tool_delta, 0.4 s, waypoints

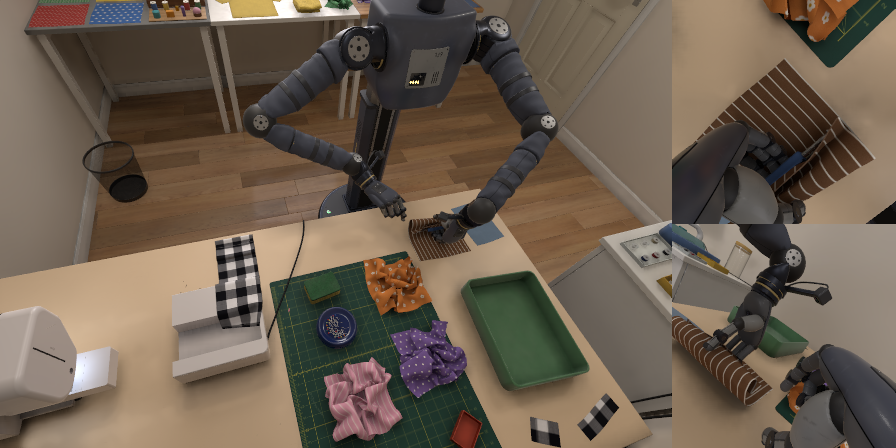R 264 851 660, 45 85 -29, 54 -52 -66, 27, tips 15 18 124, 15 76 125, 6 44 74, -10 41 65, -21 39 60. L 409 888 657, -21 58 79, -5 -81 58, 35, tips 15 -22 125, 21 -72 125, 4 -71 125, -12 -70 122, -28 -67 109. Base. Camera 1677, 6 81 58, 100 -8 0

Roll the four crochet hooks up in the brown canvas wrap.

R537513514493493521501t500500500i500500500m500500500r500500500l501501499 L500500500500500500485t501485497i500508498m500503499r500501500l500500500 B500500500
